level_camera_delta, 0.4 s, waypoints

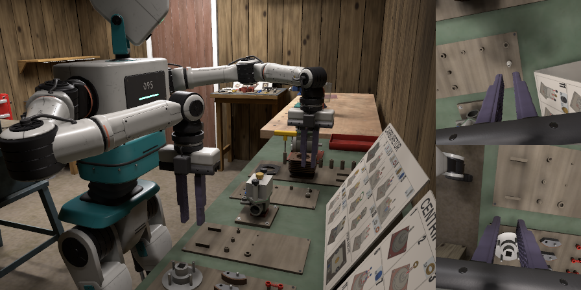R -69 385 732, 0 100 0, 93 0 -36, 29. L 268 364 1026, -1 100 0, 92 1 -38, 17. Base. Camera 480, -1 28 96, 100 3 0

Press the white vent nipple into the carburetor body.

R500500500 L502548500500498499500 B500500500
